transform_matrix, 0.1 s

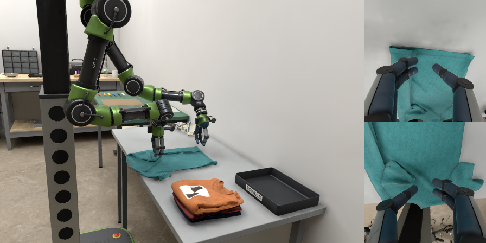R 300 -122 875, 0 4 -100, 1 -100 -4, 28, tips 0 -23 145, 12 22 146, -12 22 147. L 578 -57 874, 0 -5 -100, 0 -100 5, 28, tips 0 23 146, 12 -22 147, -12 -22 147. Base. Camera -103 -1293 1372, 40 88 -27, 92 -40 5
right matrix: 1.000 0.006 0.002 0.300 0.006 -0.999 0.035 -0.122 0.002 -0.035 -0.999 0.875; gripper: 0.028; thumb: 0.000 -0.023 0.145; index: 0.012 0.022 0.146; middle: -0.012 0.022 0.147
left matrix: 1.000 0.004 0.004 0.578 0.005 -0.999 -0.054 -0.057 0.004 0.054 -0.999 0.874; gripper: 0.028; thumb: 0.000 0.023 0.146; index: 0.012 -0.022 0.147; middle: -0.012 -0.022 0.147
base: 0.000 0.000 0.000

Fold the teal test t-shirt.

right matrix: 1.000 0.006 -0.002 0.299 0.006 -0.999 0.033 -0.123 -0.002 -0.033 -0.999 0.883; gripper: 0.029; thumb: 0.000 -0.024 0.145
left matrix: 1.000 0.005 0.000 0.577 0.005 -0.999 -0.053 -0.057 0.000 0.053 -0.999 0.882; middle: -0.012 -0.021 0.147
